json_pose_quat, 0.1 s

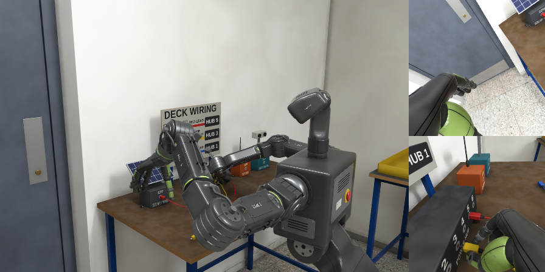R 638 -316 51, 63 -16 -76, -24 -97 1, 3, tips 17 34 124, 16 59 125, 7 45 63, -10 43 56, -22 42 52. L 361 391 282, -1 0 -100, -100 0 1, 96, tips 15 12 123, 21 -106 124, 4 -106 125, -13 -107 122, -28 -104 102. Base. Camera -366 1135 692, 58 -78 -23, -80 -60 0
{"right": {"position": [0.638, -0.316, 0.051], "rotation": [0.045, 0.932, -0.114, 0.342], "gripper": 0.003, "thumb": [0.017, 0.034, 0.124], "index": [0.016, 0.059, 0.125], "middle": [0.007, 0.045, 0.063], "ring": [-0.010, 0.043, 0.056], "little": [-0.022, 0.042, 0.052]}, "left": {"position": [0.361, 0.391, 0.282], "rotation": [0.002, 0.707, -0.707, -0.004], "gripper": 0.096, "thumb": [0.015, 0.012, 0.123], "index": [0.021, -0.106, 0.124], "middle": [0.004, -0.106, 0.125], "ring": [-0.013, -0.107, 0.122], "little": [-0.028, -0.104, 0.102]}, "base": [0.000, 0.000, 0.000]}

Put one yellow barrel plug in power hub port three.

{"right": {"position": [0.646, -0.317, 0.052], "rotation": [0.045, 0.931, -0.113, 0.343], "gripper": 0.000, "thumb": [0.017, 0.041, 0.122], "index": [0.017, 0.053, 0.123], "middle": [0.007, 0.045, 0.064], "little": [-0.022, 0.042, 0.051]}, "left": {"position": [0.361, 0.390, 0.282]}}
